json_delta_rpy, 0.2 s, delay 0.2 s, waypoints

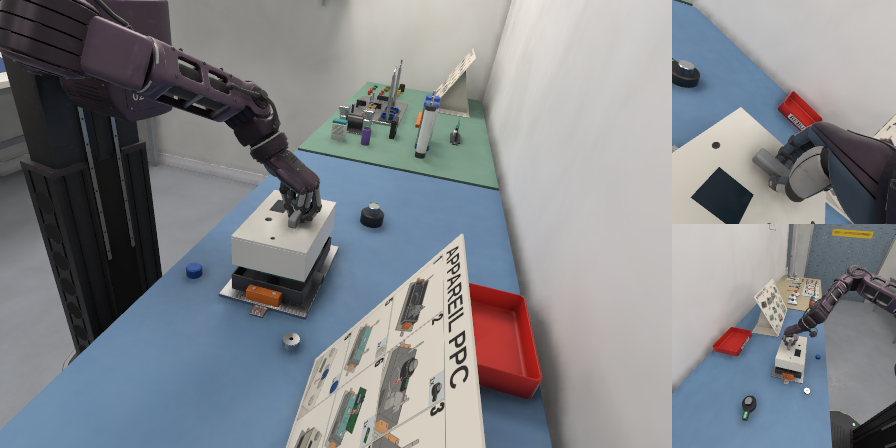R 522 -75 994, 0 0 -100, 98 18 0, 11, tips 13 27 104, 19 51 105, 6 51 105, -8 34 52, -17 33 47. Base. Camera 817 -650 1358, -31 81 -50, 90 42 11

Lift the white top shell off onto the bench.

{"arm": {"position": {"x": -0.5, "y": 0.5, "z": 54.5}, "grip": 0.00, "thumb": {"thumb_x": 2.2, "thumb_y": 19.6, "thumb_z": -7.5}, "index": {"index_x": -1.4, "index_y": -9.7, "index_z": -3.8}, "middle": {"middle_x": -1.0, "middle_y": -7.9, "middle_z": -3.3}, "ring": {"ring_x": 0.0, "ring_y": 0.0, "ring_z": -2.3}, "little": {"little_x": 0.3, "little_y": 0.0, "little_z": -1.7}}, "base": {"forward": 0.1, "left": -0.2, "turn_left": 0.0}}
